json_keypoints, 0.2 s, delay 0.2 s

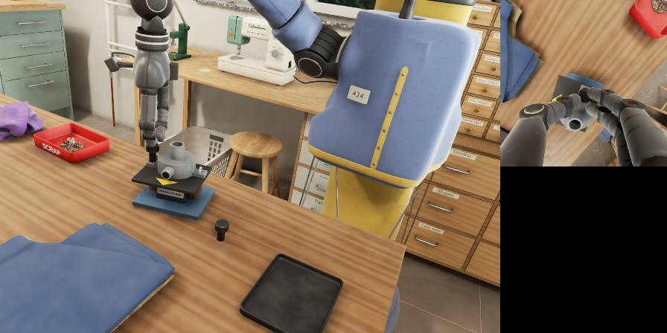R 752 -290 952, -1 -1 -100, -80 -60 1, 9, tips 0 -17 176, 15 15 178, -15 15 178. Camera 1272 257 1285, -77 -45 -46, -55 83 11
{"arm": {"points": [753.0, -288.8, 1072.4, 763.9, -281.3, 952.2, 740.7, -298.9, 952.6], "thumb": [0.0, -16.5, 176.3], "index": [15.2, 15.5, 178.1], "middle": [-15.2, 14.7, 178.2]}}

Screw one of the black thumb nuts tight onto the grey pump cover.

{"arm": {"points": [750.7, -288.1, 1073.0, 752.0, -275.0, 952.8, 749.1, -303.8, 953.1], "thumb": [0.0, -15.6, 176.1], "index": [15.2, 15.6, 178.1], "middle": [-15.2, 14.2, 178.0]}}
